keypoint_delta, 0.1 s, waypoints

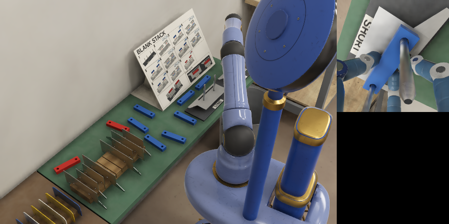R 289 1328 1657, 7 100 -3, -79 7 60, 20, tips 0 -26 147, 11 9 144, -11 9 144. Base. Camera 1379, -1 70 72, 100 1 0

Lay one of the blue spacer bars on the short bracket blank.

R499499500504499497497500503t500498500i502501500m498501500 B500500500
